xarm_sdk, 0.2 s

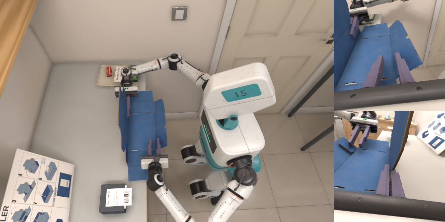R 524 -243 887, 13 96 -26, 99 -14 -1, 3. L 403 -60 878, -13 -92 -37, -99 14 0, 30. Base. Camera 451 433 2005, -12 -50 -86, -98 20 1
right.set_servo_cartesian([524.1, -243.2, 886.6, -178.6, -74.9, 80.8])
right.set_gripper_position(17)
left.set_servo_cartesian([402.6, -59.5, 878.2, -179.9, -68.0, -98.4])
left.set_gripper_position(202)
base.move(0.0, 0.0, 0.0)

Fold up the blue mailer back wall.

right.set_servo_cartesian([525.1, -242.9, 886.0, -179.5, -75.1, 81.2])
right.set_gripper_position(1)
left.set_servo_cartesian([418.9, -49.8, 889.5, -180.0, -66.2, -98.0])
